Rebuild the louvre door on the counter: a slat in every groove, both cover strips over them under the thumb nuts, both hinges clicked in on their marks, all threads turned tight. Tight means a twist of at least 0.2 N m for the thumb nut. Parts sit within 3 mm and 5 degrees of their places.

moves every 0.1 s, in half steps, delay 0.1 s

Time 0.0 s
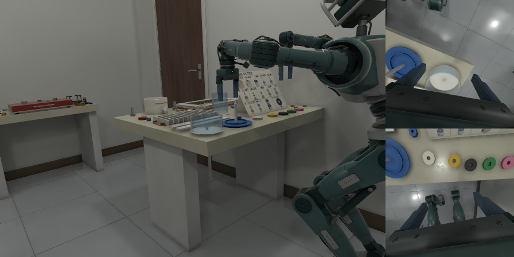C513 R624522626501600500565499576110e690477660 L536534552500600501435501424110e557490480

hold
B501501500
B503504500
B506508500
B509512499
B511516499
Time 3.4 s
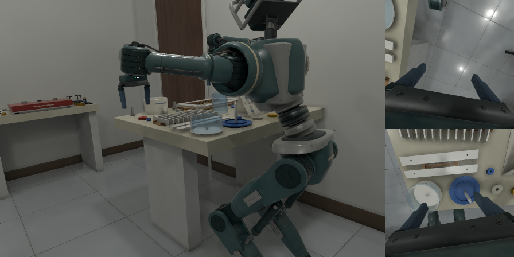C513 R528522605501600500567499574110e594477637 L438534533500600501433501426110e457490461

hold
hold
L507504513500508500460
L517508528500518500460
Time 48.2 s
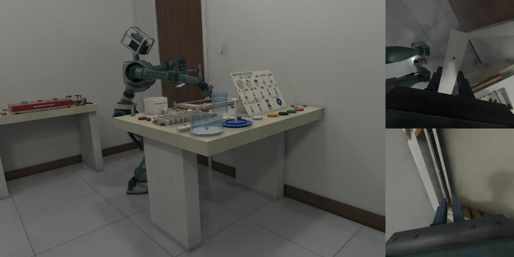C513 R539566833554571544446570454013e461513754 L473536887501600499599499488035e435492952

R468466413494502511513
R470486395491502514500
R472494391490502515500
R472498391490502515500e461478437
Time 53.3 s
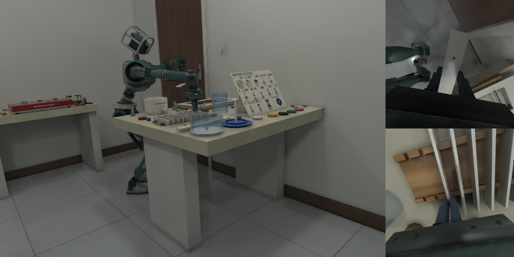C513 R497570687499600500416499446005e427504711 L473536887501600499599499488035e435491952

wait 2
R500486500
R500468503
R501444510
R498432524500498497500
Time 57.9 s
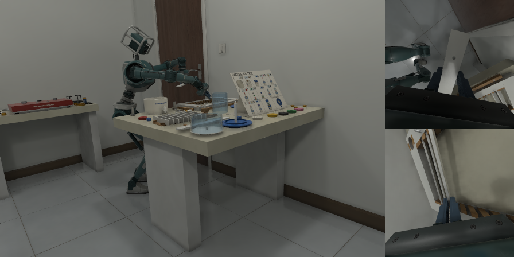C513 R531565827557571540445570454005e458512745 L473536887501600499599499488035e435491952

R507506504
R504508504
R501506507
R501506507
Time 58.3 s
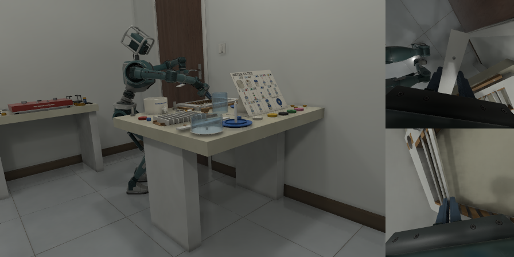C513 R532566828557571540445570454005e458512746 L473536887501600499599499488035e435491952

R503506506500498500500
R504506501501496501500
R504504501503496503500
R504504501503496503500
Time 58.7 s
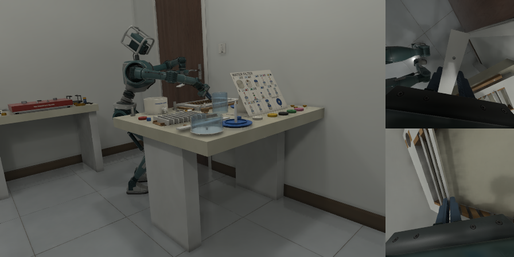C513 R533568829556571542446570454005e459513747 L473536887501600499599499488035e435491952

R504504501503496503500
hold
hold
hold
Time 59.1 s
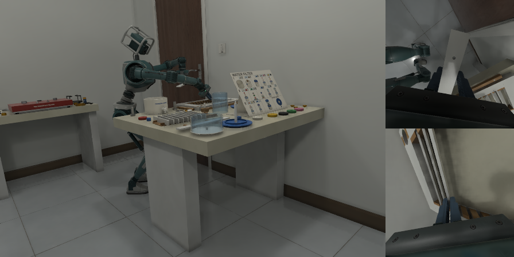C513 R534568829554572544445570454005e459513747 L473536887501600499599499488035e435491952

R506508506
R513516510501498499500
R515522513
R515520513500500500510
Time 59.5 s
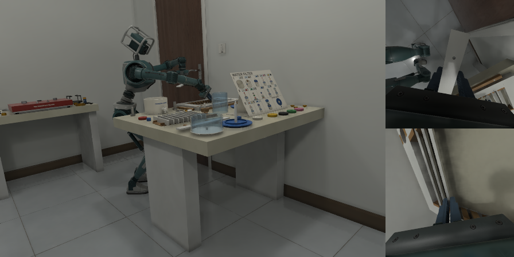C513 R535570831554571545446570454005e459514749 L473536887501600499599499488035e435491952

R510514507499500501508
hold
R500500500
hold
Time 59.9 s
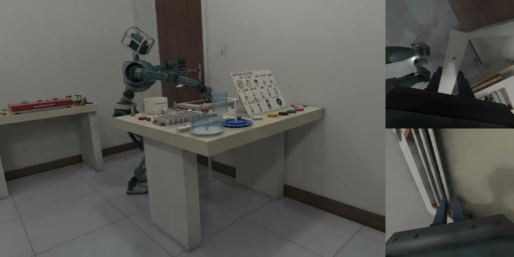C513 R537573832554572545446570453013e460516752 L473536887501600499599499488035e435491952

hold
R493488493
R485474487
R476450479
R471436467499502501500e484456452
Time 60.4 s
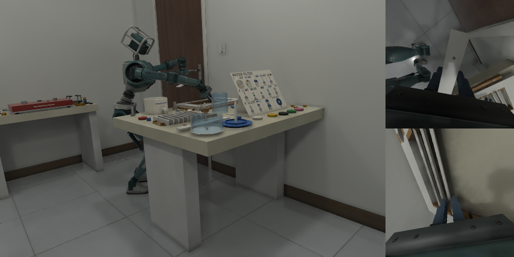C513 R535570831554571545446570453013e459515750 L473536887501600499599499488035e435491952

R470446440497502506500
R468466413493502510513
R470486395490502513500
R470494392491502514500
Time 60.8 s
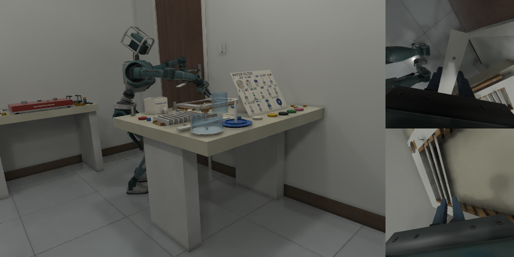C513 R529560819552574542443567453018e454507738 L473536887501600499599499488035e435491952

R470500389490502515500
R470500389490502515500
R469498391489502514500
R469500391489504514500
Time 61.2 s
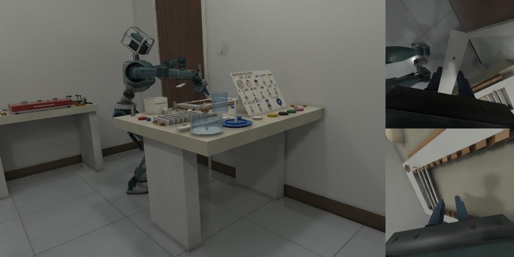C513 R523559796545582536436557449026e445504725 L473536887501600499599499488035e435491952

R470498392490504515500e454486458
R472498391490502515500e455488463
R472498391490502515500e455490466
R469500391489502514500e455494471
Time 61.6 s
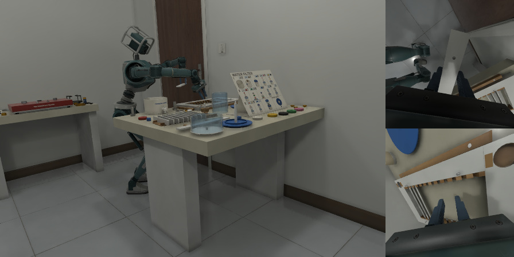C513 R516558773537589529429546447026e434502716 L473536887501600499599499488035e435490952

R470496389490502513500e458494474
R470498389490504513500e461494480
R470498392490504515500
R469498391490502515500
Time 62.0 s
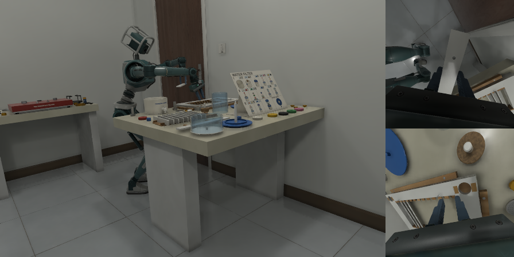C513 R510558750528593522424536445026e425501710 L473536887501600499599499488035e435490952

R470496389489502514500
R469496391489502514500
R470496392489504514500
R470498392490504513500
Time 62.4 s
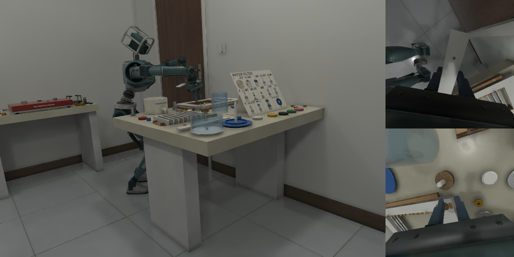C513 R502557725517598513420522444026e418500707 L473536887501600499599499488035e435490952

R469498391489502514500
R469498391490502515500
R470496392489504514500
R470500395490504513500
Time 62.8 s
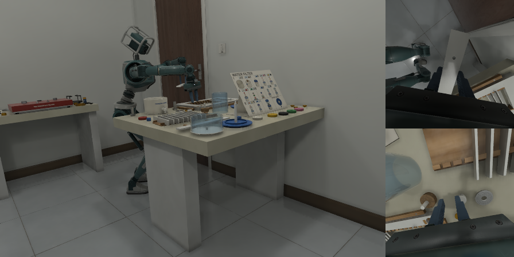C513 R497556705508599507417511445026e417500706 L473536887501600499599499488035e435490952

R474510408491502511500e513494507
R481524429493502510500
R491528459494500506500
R495528483
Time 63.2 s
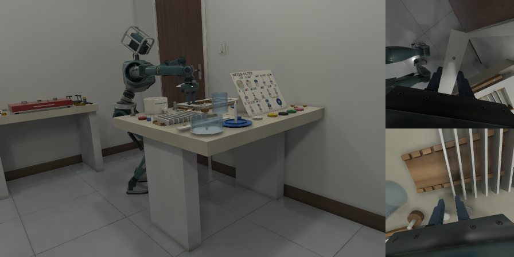C513 R491558686500600501416501446026e420500707 L473536887501600499599499488035e435490952

R499518496
R500508500
R500504500
hold
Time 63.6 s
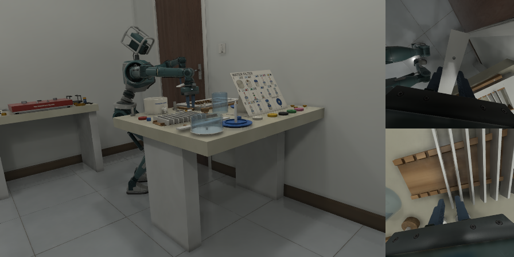C513 R491562683499600500416499446026e420501707 L473536887501600499599499488035e435490952

R500500500
hold
hold
R500510500500502500495
R500520500
